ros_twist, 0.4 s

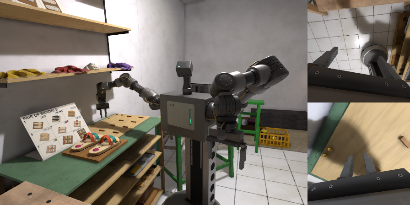R 208 -818 79, 1 1 -100, -94 34 0, 28. L 456 439 191, 0 0 -100, 0 -100 0, 110. Base. Camera 1094 709 568, -70 -68 -22, -69 72 -5

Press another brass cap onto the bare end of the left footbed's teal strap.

right_twist: {linear: {x: -0.184, y: -0.159, z: -0.046}, angular: {x: 0.00, y: 0.00, z: -0.44}}
right_gripper: {position: 0.028}
left_twist: {linear: {x: 0.000, y: 0.000, z: 0.000}, angular: {x: 0.00, y: 0.00, z: 0.00}}
left_gripper: {position: 0.110}
cmd_vel: {linear: {x: 0.000, y: 0.000}, angular: {z: 0.000}}
